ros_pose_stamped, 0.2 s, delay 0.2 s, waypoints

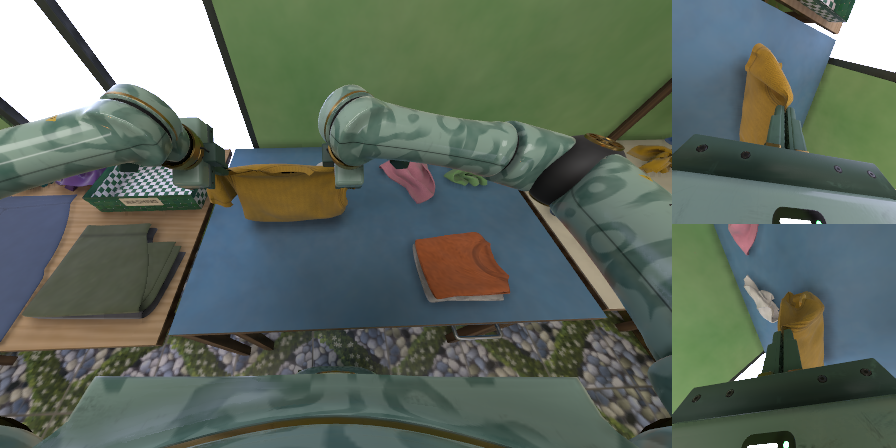R 518 -18 1044, 58 3 -81, -81 -3 -58, 2. L 513 246 1048, 59 2 -81, 81 3 59, 2. Base. Head 0 54. Camera 136 0 1370, 58 0 -81, 0 -100 0
right_pose: {position: {x: 0.5178, y: -0.0180, z: 1.0441}, orientation: {x: -0.685, y: 0.661, z: -0.210, w: 0.222}}
right_gripper: {position: 0.0024}
left_pose: {position: {x: 0.5132, y: 0.2464, z: 1.0475}, orientation: {x: 0.659, y: 0.686, z: 0.222, w: 0.215}}
left_gripper: {position: 0.0025}
base: {forward: 0.0000, left: 0.0000, turn_left: 0.000}
head: {pan: 0.001, tilt: 0.949}

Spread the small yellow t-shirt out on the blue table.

right_pose: {position: {x: 0.4725, y: -0.0205, z: 1.0013}, orientation: {x: -0.691, y: 0.666, z: -0.195, w: 0.202}}
right_gripper: {position: 0.0000}
left_pose: {position: {x: 0.4677, y: 0.2455, z: 1.0045}, orientation: {x: 0.668, y: 0.694, z: 0.192, w: 0.186}}
left_gripper: {position: 0.0000}
base: {forward: 0.0001, left: 0.0004, turn_left: 0.000}
